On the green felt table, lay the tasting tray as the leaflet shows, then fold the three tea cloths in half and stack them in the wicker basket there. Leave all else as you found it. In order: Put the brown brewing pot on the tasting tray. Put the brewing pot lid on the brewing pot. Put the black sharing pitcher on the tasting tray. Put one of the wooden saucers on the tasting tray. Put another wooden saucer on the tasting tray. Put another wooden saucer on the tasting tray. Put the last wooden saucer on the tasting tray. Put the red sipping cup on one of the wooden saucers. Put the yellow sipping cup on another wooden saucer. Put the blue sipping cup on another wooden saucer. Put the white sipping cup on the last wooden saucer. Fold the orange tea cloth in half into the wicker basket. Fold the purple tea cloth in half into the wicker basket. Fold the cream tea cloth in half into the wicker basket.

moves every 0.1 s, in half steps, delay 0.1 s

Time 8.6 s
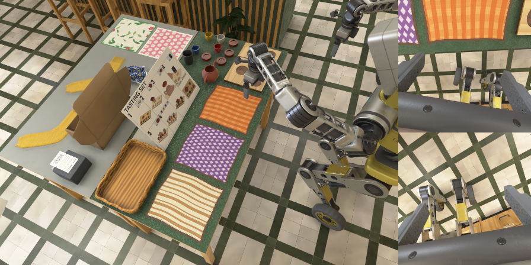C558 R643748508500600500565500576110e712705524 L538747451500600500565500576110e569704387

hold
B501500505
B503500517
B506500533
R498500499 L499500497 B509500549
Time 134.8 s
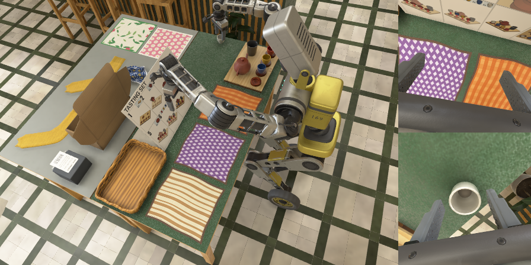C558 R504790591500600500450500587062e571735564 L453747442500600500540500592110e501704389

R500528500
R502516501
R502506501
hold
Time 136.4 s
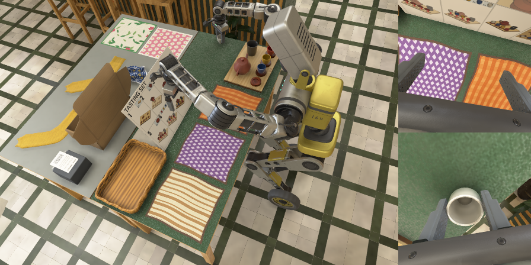C558 R504794591500600500450500587046e571737565 L453747442500600500540500592110e501704389

hold
R500500500500500500497
R500500500500500500497
R500500500500500500497
R500500500500500500497
R500500500500500500497
R500500500500500500497
R500500500500500500497
R500490500e499488497
R500470500500500500497
R502458492
R508460477
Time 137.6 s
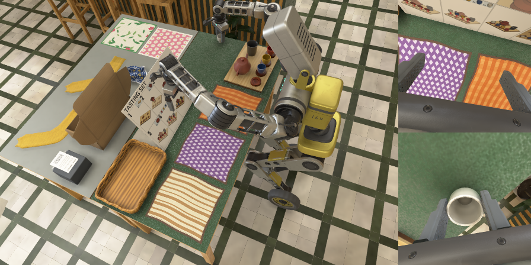C558 R504790591500600500450500587046e571733564 L453747442500600500540500592110e501704389

R512464468
R514464465
R512464464
R512464464
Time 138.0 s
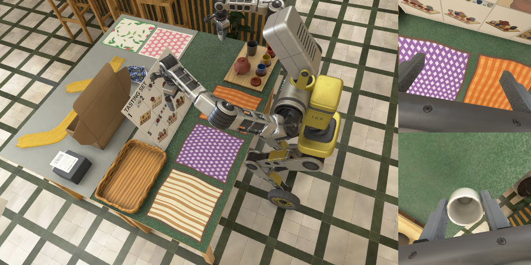C558 R507782585500600501450500587046e577729566 L453747442500600500540500592110e501704390

R514466451
R516470431e525478504
R518472419e526476502
R518474414
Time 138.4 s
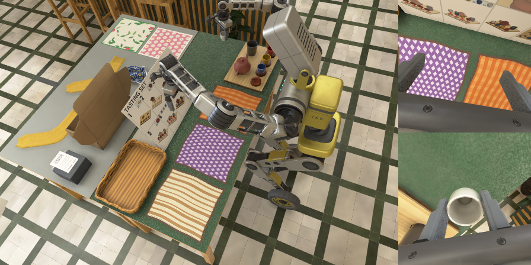C558 R510776573500600501450499587046e582725567 L453747442500600500540500592110e501704390

R518474414
R518474414
R518472414
R519474413
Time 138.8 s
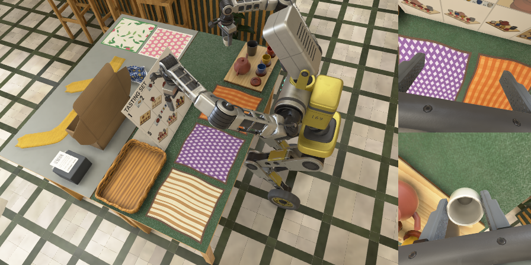C558 R514770554500600501450499587046e584722567 L453747442500600500540500592110e501704390

R520478415498498499500e498476490
R521488416498496499500
R519494417498494499500
R519496417500492500500
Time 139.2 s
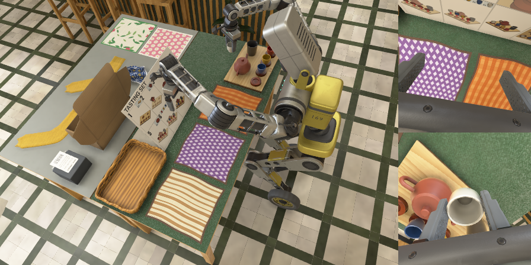C558 R518766536500600500449500586046e583718565 L453747442500600500540500592110e501704390

R519494417500492500500
R521496416498492499500
R527498426498494499500e490480485
R540502446
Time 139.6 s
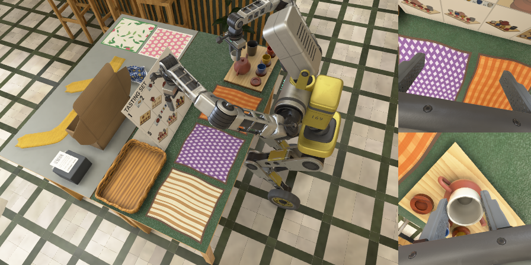C558 R523765517501600500443500582046e580714561 L453747442500600500540500592110e501704390

R550504461
R553506467
R552506466
R551504463
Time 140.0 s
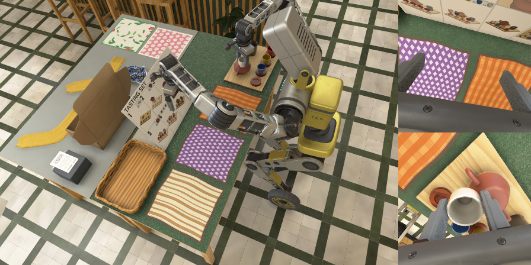C558 R533766510500600500443500582046e583713562 L453747442500600500540500592110e501704390

R548512469e512490499
R542524479500498500500
R537534486
R535538489498500499497
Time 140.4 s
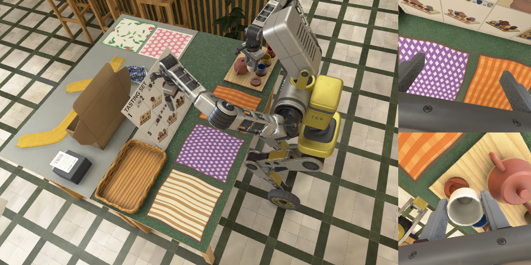C558 R543770504500600500443500582046e585713563 L453747442500600500540500592110e501704390

R527536492
R514534494500500500500
R504534497
R501534498
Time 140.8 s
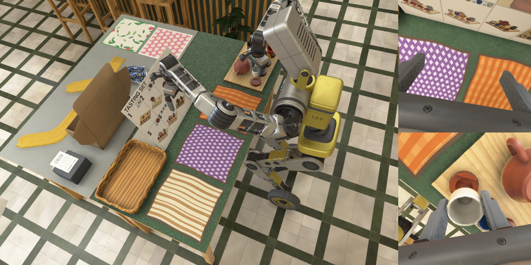C558 R547778502500600500443500582046e584715564 L453747442500600500540500592110e501704390

R503532499
R503532499
R503526499
hold
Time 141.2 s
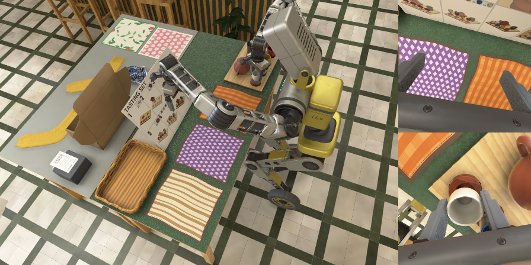C558 R548785502500600500443500582046e582718564 L453747442500600500540500592110e501704390

hold
hold
hold
R499504502e501494498
R499508502
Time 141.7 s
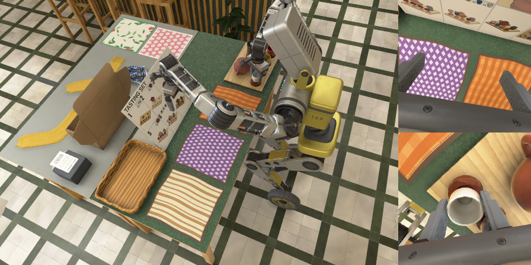C558 R548786502500600500443500582046e582718564 L453747442500600500540500592110e501704389

R499508502
R500508500
R500506500
R500506500
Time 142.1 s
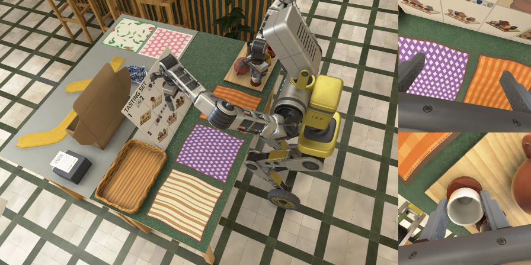C558 R548787502500600500443500582046e582718564 L453747442500600500540500592110e501704389

R500508500
R500508500
hold
hold
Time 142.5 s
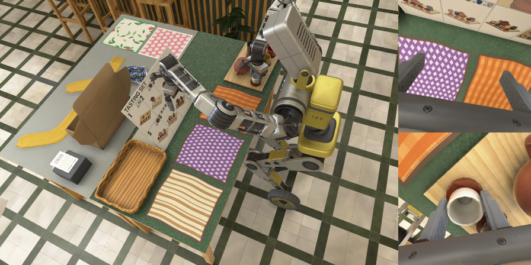C558 R548789502500600500443500582046e581719564 L453747442500600500540500592110e501704389

R500502500500500500516
hold
hold
hold
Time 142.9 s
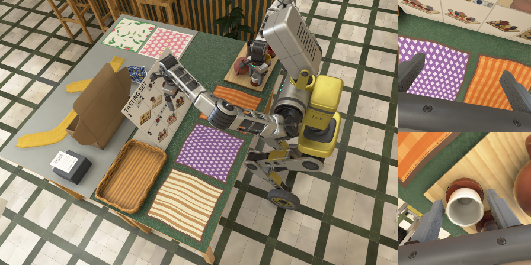C558 R548789502500600500443500582062e581719564 L453747442500600500540500592110e501704389

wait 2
R500478500 L514504499500512500495
R500456500 L531510496500522500490
R500446500 L538512493500528500500
R498450499 L537512495500528500495
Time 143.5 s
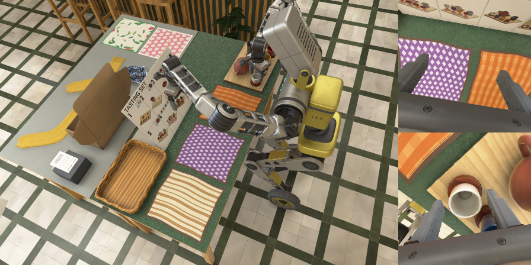C558 R548780502500600500443500582062e584716564 L459749441500600500554500584095e501704385

R491470495500496500500 L535518498498530499500
R485490490500490500497 L536524501500532500496
R479500489500486500500 L535530503500534500500e502506479
R479500489500486500500 L534530500500534500495e503506481
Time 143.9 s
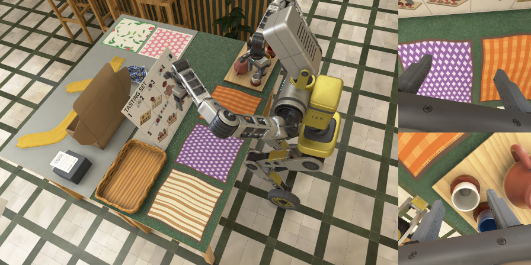C558 R545778501500600500438500578059e581715563 L465753441500600500571500571091e502706379

R479500489500488500500 L534528500500534500500e500508482
R479500489500488500500 L534528500501534498496e500510482
R479500489500488500500 L535528503501534498500
R481500490500488500500 L535528503500534500495
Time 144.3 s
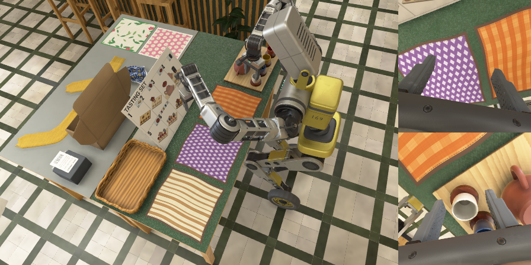C558 R540778498500600500430500572059e577715560 L474760442500600500588500548077e502708376

R481500490500488500497e481492488 L536526501500534500500
R479500489500488500500 L534528500498534499496
R480500487499488502500 L534528500498534499500
R480500487499486502500 L535530503501534498495
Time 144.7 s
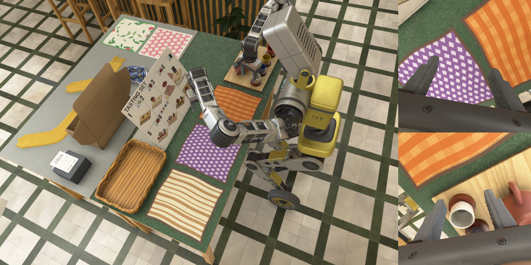C558 R535778496500600500424500565056e572714558 L481766442500600500597500524068e502710373

R479500489500486500500 L535528503501534498500
R479500489500488500497 L534528500500534500496
R481500490500488500500 L534528500500534500500
R481498490500488500500 L535526503500534500495e500506496
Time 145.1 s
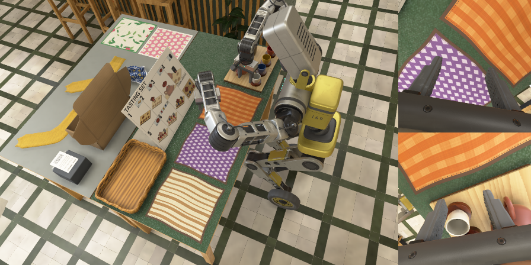C558 R532777493500600500419500558053e568714555 L488771442500600500600500502064e501713371

R479500489500488500500 L535528503500534500500e498504499
R479500489500488500500 L535528503500534500496e496506498
R480500487500486500500 L534528500500534500500e496508498
R481500490500486500497 L534528500500532500495
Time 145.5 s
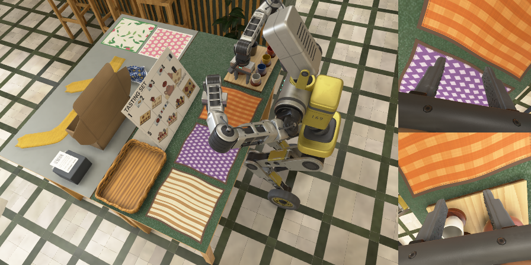C558 R527777491501600500413501550053e564715552 L495777442499600500597501477055e500714371

R481500490499488502500 L534528500501532498500
R481502490499490502500 L533528502501532498500
R488514493500494500500 L520524501500520500500
R496528498 L506520501
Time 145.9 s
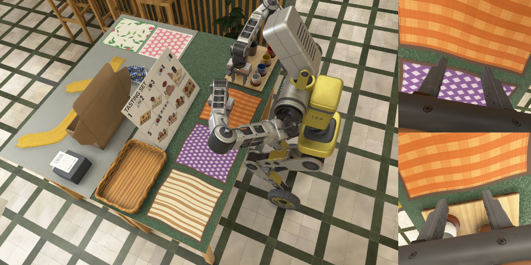C558 R523778489500600500410500544050e561716550 L501783442500600500590500457050e499716371

R500534500 L502520501
R500536500 L500520500
R500536500e494508499 L500520500
R500532500 L500518500
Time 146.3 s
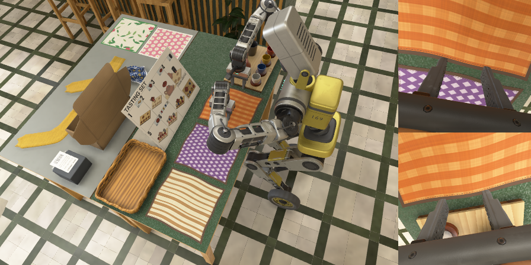C558 R524786489501600500410501544050e559719551 L501787443500600500590500457050e498718372

R500518500
L500504500
R500500500
hold
R501502498
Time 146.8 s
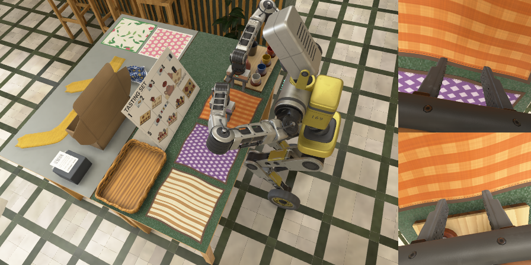C558 R523789489500600500410500544050e559720551 L502789443500600500590500457050e498718372

R501510498500498500500 L498508499
R500518500 L498518499498502499500
R500522500 L501524498
R501524498502500501500 L500524500
